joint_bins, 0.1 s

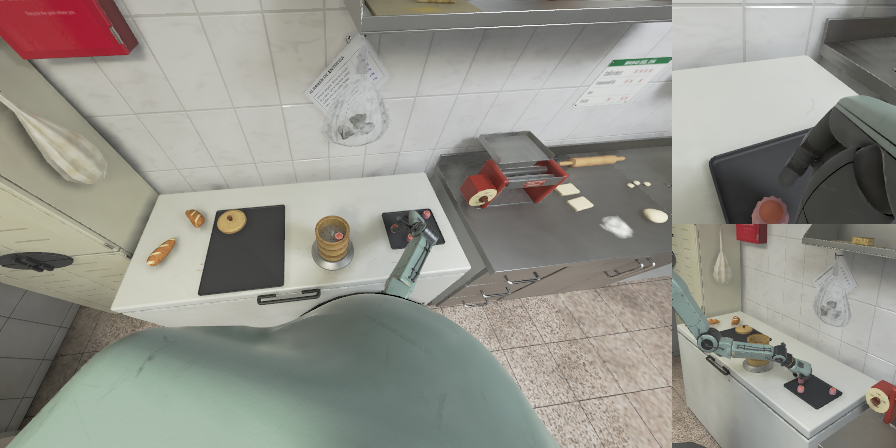R joints 8 22 64 26 -48 3, 746 26 56, 9 46 -88, 98 -21 -1, 24, tips 19 26 149, 20 86 150, 8 52 89, -13 48 80. Torso joints 809. Base. Head 26 56. Camera 93 31 927, 50 25 -83, 44 -90 0

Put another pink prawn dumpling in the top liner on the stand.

128 129 121 131 134 124 56 128 128 128 128 128 128 128 128 128 128 128 128 128 128 128 128 128 128
